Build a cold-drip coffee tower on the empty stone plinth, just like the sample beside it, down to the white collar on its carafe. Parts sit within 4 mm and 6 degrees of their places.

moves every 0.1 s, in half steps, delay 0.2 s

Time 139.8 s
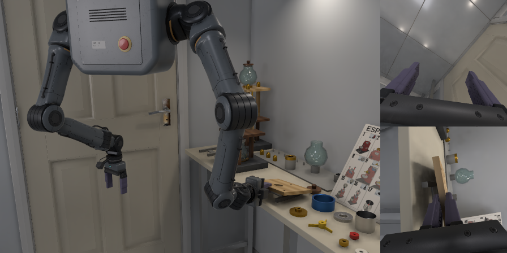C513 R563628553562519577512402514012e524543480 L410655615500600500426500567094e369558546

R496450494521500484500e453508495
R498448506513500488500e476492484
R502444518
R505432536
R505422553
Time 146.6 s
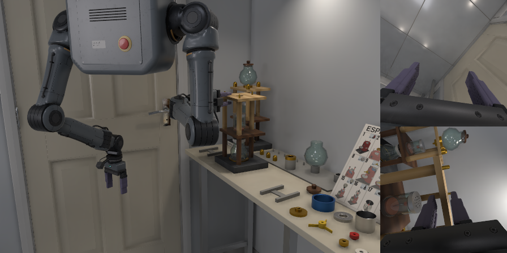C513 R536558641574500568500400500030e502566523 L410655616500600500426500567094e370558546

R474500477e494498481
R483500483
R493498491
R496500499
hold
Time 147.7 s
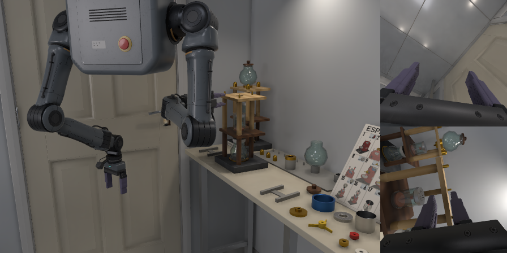C513 R529558636573500568500400500030e500566519 L409655615500600500425500566094e369558545

B500500563
B499500565
B499500562
B500500555
B500500543
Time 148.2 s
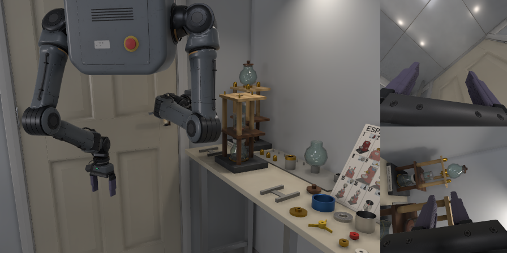C513 R509558652558500582500400500030e504566531 L396655607500600500413500550094e372558531

R502498501 B500500527
hold
hold
hold
hold
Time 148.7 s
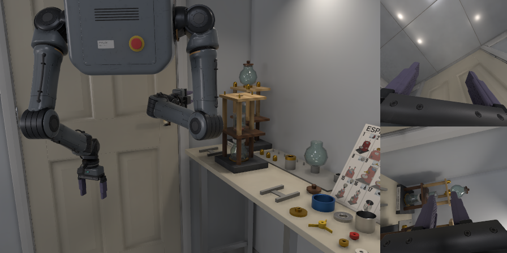C513 R494558660546500589500400500030e506566540 L388655600500600500407500537094e375558521

hold
R509514488494502498500
R522534476490502494500
R532562473481504488500
R538586480473506486500
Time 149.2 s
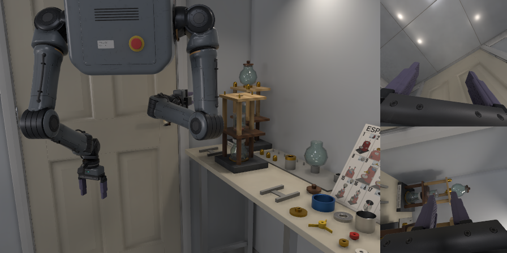C513 R496560659547502588499400503030e506565539 L388655601500600500407500538094e375558522

R541594483469506486500
R541594482467504485500e515496493
R542588475465504485500e520496493
R543580467465502485534
R540572457464500486500
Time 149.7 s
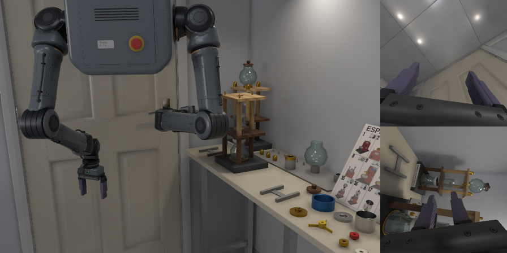C513 R506584653552518584486405529030e510564534 L388655601500600500407500537094e375558522

R542562447464500488500
R542550439464498488500
R542542435464498488500
R543534433464496488500
R543530433463494490500e527474457
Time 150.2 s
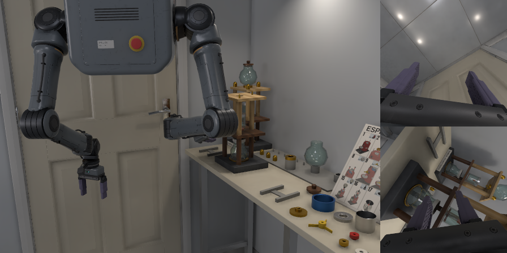C513 R519602637555540573473425561062e518560525 L388655601500600500407500537094e375558522

R545526432462494492500e519470450
R548522431464492493500e529466453
R552520430464490495500
R556516431464490495500
R564512434465488495500
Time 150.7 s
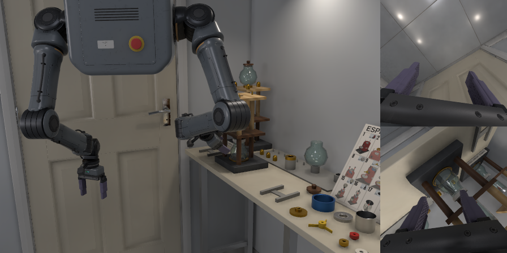C513 R532609618554559560463453580064e528550512 L388655601500600500407500537094e375558522

R570510441465486497500
R582506452464486499500
R590504466467486502500e617404506
R586502483471486502500e611400517
R577498500476486502500
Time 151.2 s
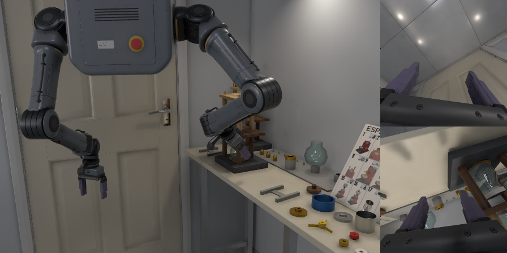C513 R550611604549574546452479585064e546536508 L388655601500600500407500537094e375558522

R569498509480488503500
R568498517481488506500
R571498521481488506500e506498507
R574498526483490504500e507514522
R583498540489494502500e512522537
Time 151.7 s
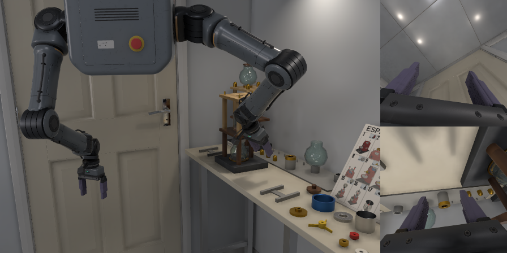C513 R571611606543583535442495581064e563518510 L388655601500600500407500537094e375558522

R588498551495496502500e519520550
R587500559
R576504553
R555510540
R531512525
